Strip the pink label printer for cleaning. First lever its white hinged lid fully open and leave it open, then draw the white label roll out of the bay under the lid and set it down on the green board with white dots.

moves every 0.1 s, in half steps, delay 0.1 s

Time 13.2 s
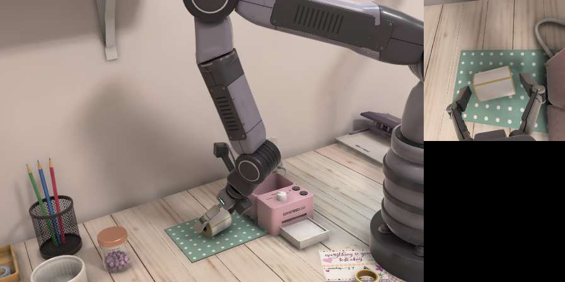C522 R491624463458578546574500567076

R508452493
R509430489
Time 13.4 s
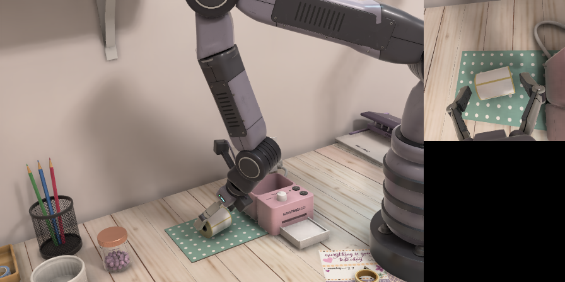C522 R492621463458578546574500567076

R514416484
R515414483
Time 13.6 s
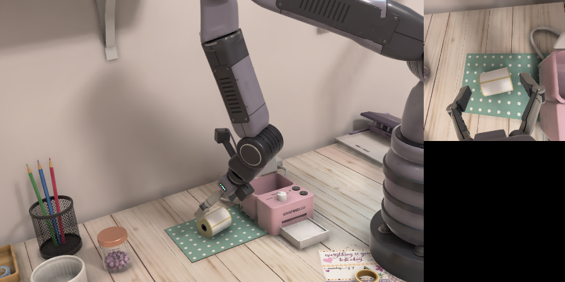C522 R493612461458578546574500567076

R514426484
R513444486
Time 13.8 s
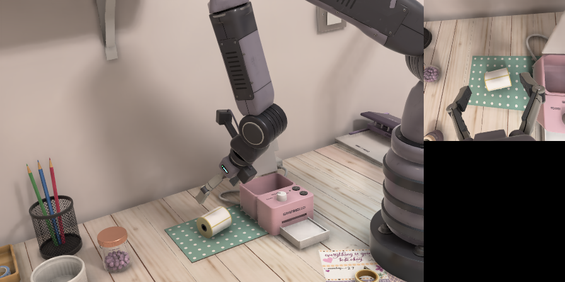C522 R494603459458578546574500567076

R509464491
hold
